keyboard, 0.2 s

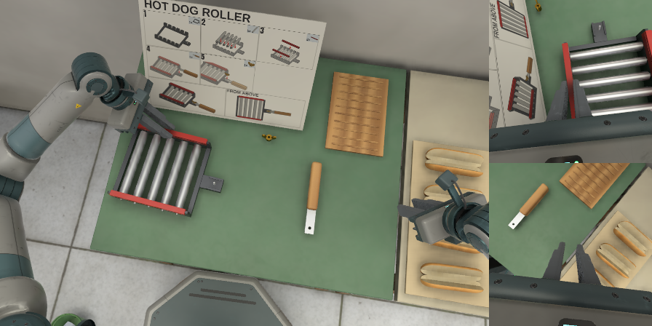R 353 912 180, -13 94 32, 92 0 39, 24. L -199 1001 395, 43 90 -11, -26 1 -97, 12. Base. Camera 1911, -1 96 30, 100 1 0

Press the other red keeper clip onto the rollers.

L> d1 f7 x12
